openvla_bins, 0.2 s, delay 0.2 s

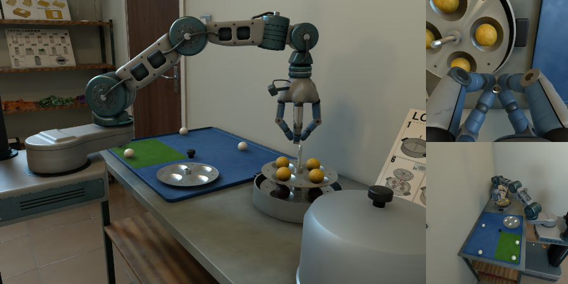R 234 -21 969, 2 95 30, 20 -29 93, 12, tips 0 -16 156, 15 0 157, 0 15 157, -16 0 157. Base. Camera 1243, 1 -96 -29

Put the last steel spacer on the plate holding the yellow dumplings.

126 126 102 127 134 131 0 128 128 128 128 128 128 128 128 128 128 128 128 128 128 128
